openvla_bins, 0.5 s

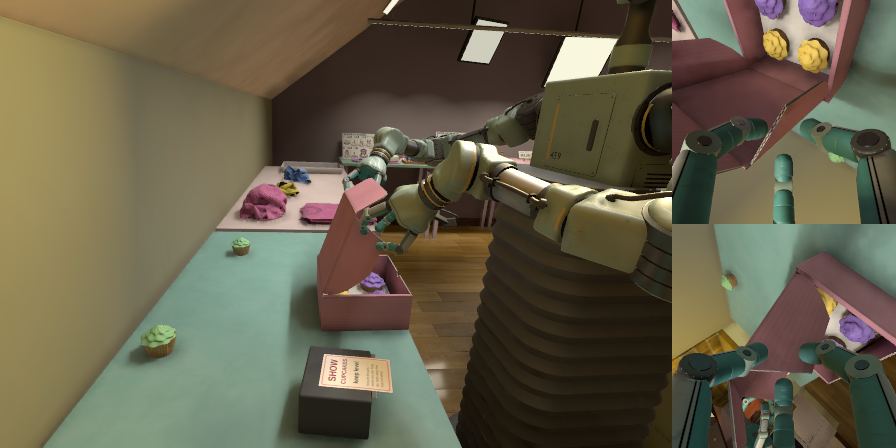R 57 -62 990, -44 81 -39, 88 48 -1, 34, tips 0 -25 147, 21 12 147, -22 12 147. L 83 20 727, -55 46 70, 38 88 -29, 34, tips 0 25 146, 22 -13 147, -22 -13 147. Base. Camera 480, 4 -95 -30

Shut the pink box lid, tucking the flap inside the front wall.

123 139 122 128 128 127 24 128 134 128 123 125 129 134 125 128 121 134 138 128 128 128 25 128 122 128 122 131 127 134 131 127 128 128 128
